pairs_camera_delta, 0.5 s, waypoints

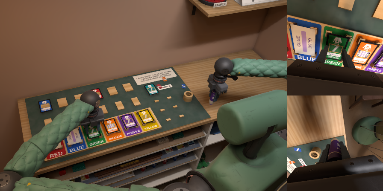R 372 8 1530, -7 72 69, 39 66 -64, 29. L -251 170 1408, -7 72 70, 92 -22 32, 44. Base. Camera 1163, 7 -72 -69

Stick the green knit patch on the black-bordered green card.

R: position x=+0 y=+0 z=+0 grip=-8 | L: position x=-1 y=-6 z=+0 grip=-15 | base forward=+0 left=+0 turn_left=+0.0
